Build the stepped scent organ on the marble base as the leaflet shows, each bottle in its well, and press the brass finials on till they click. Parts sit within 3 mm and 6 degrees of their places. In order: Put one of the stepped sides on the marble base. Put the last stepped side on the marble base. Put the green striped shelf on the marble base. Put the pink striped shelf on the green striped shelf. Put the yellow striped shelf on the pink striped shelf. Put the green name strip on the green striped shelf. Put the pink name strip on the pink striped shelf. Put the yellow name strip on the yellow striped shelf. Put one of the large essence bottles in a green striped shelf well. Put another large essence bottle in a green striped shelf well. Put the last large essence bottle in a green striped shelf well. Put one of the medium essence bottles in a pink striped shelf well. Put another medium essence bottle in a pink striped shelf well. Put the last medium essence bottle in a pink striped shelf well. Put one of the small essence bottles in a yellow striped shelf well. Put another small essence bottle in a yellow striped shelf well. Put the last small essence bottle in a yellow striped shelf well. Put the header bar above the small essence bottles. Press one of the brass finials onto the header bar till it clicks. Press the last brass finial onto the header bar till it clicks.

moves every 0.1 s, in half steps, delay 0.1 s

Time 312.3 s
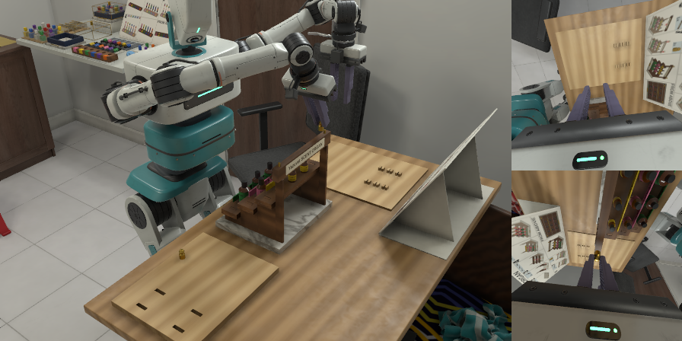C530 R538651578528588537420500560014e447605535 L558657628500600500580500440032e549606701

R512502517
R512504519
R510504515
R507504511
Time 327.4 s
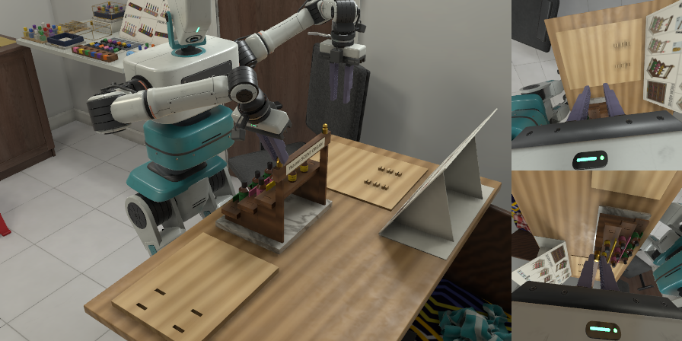C530 R509656539530588538420502560014e415612517 L558657628500600500580500440032e549606701

R498524496
R498516498
R500514498
hold
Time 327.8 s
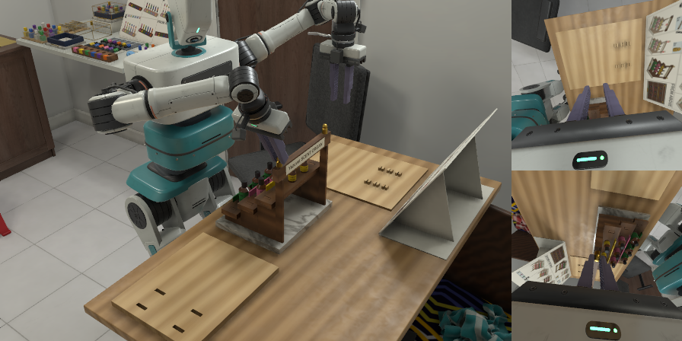C530 R509657539529588537420501560014e415612517 L558657628500600500580500440032e549606701

hold
R498506498
R498500498
R500496500
R500494500
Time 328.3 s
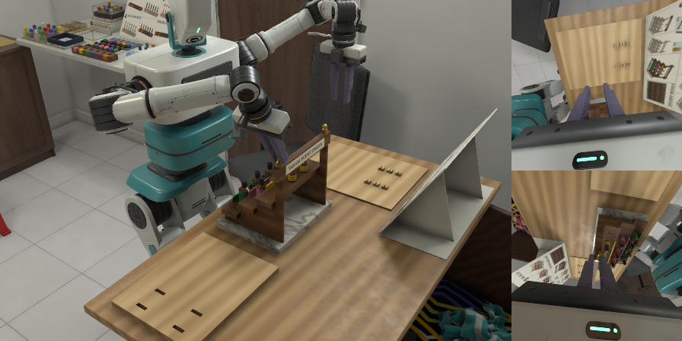C530 R509657538528588537420500560014e416612517 L558657628500600500580500440032e549606701

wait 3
R502498500
R500500500500500500514
R500500498
hold
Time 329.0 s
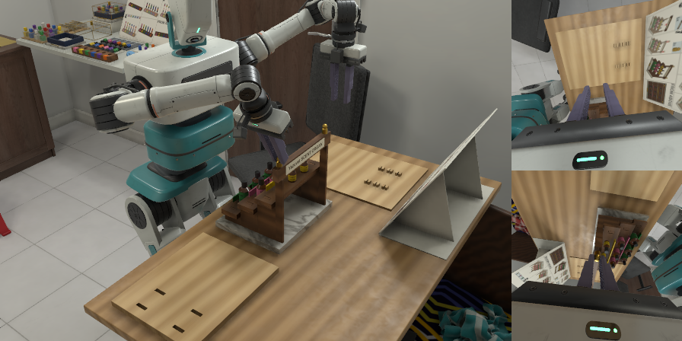C530 R509657538528589537420500560014e416612517 L558657628500600500580500440032e549606701

hold
hold
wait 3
R498504500
hold
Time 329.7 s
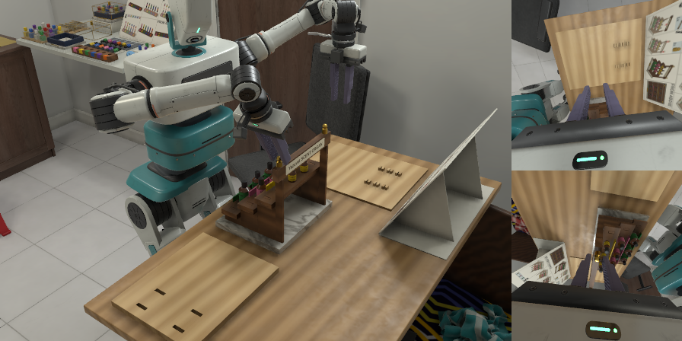C530 R509657538528589537420500560028e416612517 L558657628500600500580500440032e549606701

hold
hold
R500482500e500488504
R496468498e497482506
R481470490e486488502
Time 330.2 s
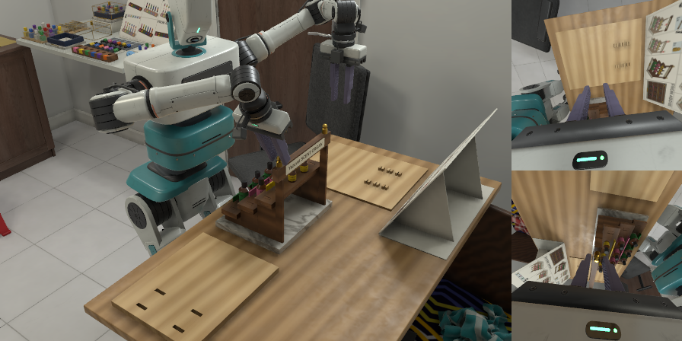C530 R508655538528589537420500560028e416611517 L558657628500600500580500440032e549606701

R462480478e468496497
R444488464
R430496456
R425498452
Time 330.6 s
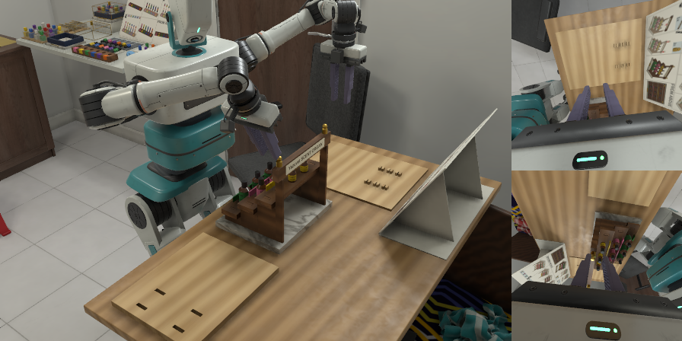C530 R501650533528589537420500560028e409610517 L558657628500600500580500440032e549606701

R423498451
R425500452
R429500454
R444500464
